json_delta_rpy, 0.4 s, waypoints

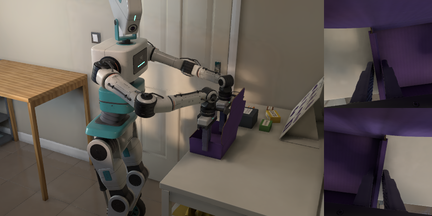R 534 -191 888, 1 0 -100, -19 -98 0, 18. L 578 40 881, 0 0 -100, -18 -98 0, 18. Base. Camera 758 -1633 1694, -27 88 -39, 96 29 0

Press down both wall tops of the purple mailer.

{"right": {"position": {"x": 0.0, "y": -0.3, "z": 54.8}, "rotation": {"roll": 0.0, "pitch": 0.1, "yaw": 0.1}}, "left": {"position": {"x": -0.2, "y": -0.4, "z": 61.4}, "rotation": {"roll": 0.1, "pitch": 0.1, "yaw": 0.0}}, "base": {"forward": 0.1, "left": -0.1, "turn_left": 0.0}}
